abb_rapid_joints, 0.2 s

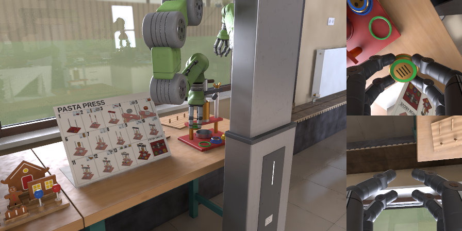R joints 38 23 68 36 123 153 -3, 535 -511 385, 24 -3 -97, 9 100 0, 22, tips 18 -19 146, 18 19 147, -18 19 147, -18 -19 147. L joints -60 -65 59 111 47 -132 68, 170 58 137, 2 3 -100, -76 65 0, 22, tips 19 18 146, 18 -21 146, -18 -21 146, -18 19 146. Torso joints 824. Base. Camera -649 826 509, 75 -60 -28, -63 -78 -2
T_ROB_R: MoveAbsJ [38.0,23.4,67.6,36.0,123.4,153.4,-3.2], vmax, fine, tool0;
T_ROB_R: g_MoveTo 22.1;
T_ROB_R: Set_thumb [18.5,-19.1,146.1];
T_ROB_R: Set_index [18.4,19.0,146.7];
T_ROB_R: Set_middle [-18.4,19.4,146.7];
T_ROB_R: Set_ring [-18.4,-18.8,146.5];
T_ROB_L: MoveAbsJ [-60.2,-65.4,58.9,110.7,46.7,-132.5,67.8], vmax, fine, tool0;
T_ROB_L: g_MoveTo 22.4;
T_ROB_L: Set_thumb [19.0,17.7,146.0];
T_ROB_L: Set_index [18.4,-20.7,146.1];
T_ROB_L: Set_middle [-18.4,-21.1,146.1];
T_ROB_L: Set_ring [-18.4,18.8,145.8];
Set_torso [823.6];
Set_base [0.0,0.0,0.0];

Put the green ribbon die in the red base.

T_ROB_R: MoveAbsJ [38.0,23.3,67.7,36.0,123.4,153.4,-3.3], vmax, fine, tool0;
T_ROB_R: g_MoveTo 22.6;
T_ROB_R: Set_index [18.4,18.5,146.7];
T_ROB_R: Set_middle [-18.4,19.2,146.6];
T_ROB_R: Set_ring [-18.4,-19.9,146.3];
T_ROB_L: MoveAbsJ [-63.8,-55.9,57.4,99.3,44.2,-126.6,73.4], vmax, fine, tool0;
T_ROB_L: g_MoveTo 7.3;
T_ROB_L: Set_thumb [18.2,-3.4,135.9];
T_ROB_L: Set_index [20.4,11.2,131.1];
T_ROB_L: Set_middle [-16.4,11.0,131.1];
T_ROB_L: Set_ring [-16.4,-11.3,131.8];
Set_base [-0.2,0.0,0.0];
